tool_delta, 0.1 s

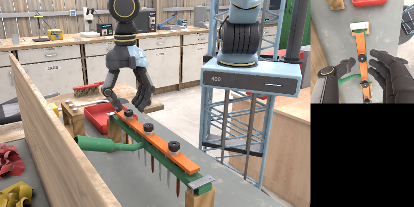R -83 298 778, 1 100 0, 92 -1 39, 37, tips 0 -31 176, 30 29 178, 0 29 178, -30 29 178. Camera 495, 0 36 93, 100 1 0

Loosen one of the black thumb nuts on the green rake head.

R501500515500500500501t500500500i500500500m500500500r500500500
